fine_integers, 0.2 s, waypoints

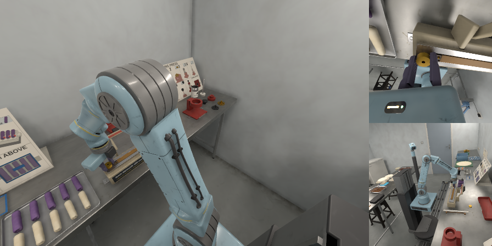R 451 84 81, 1 0 -100, 41 -91 0, 26. Base. Camera -2 121 550, 53 -58 -62, -74 -68 0
45059,8418,8099,-30707,-6627,-120,2636,0,0,0

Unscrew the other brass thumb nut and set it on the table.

45398,8725,8099,-28963,-12129,-117,0,-1,-3,0
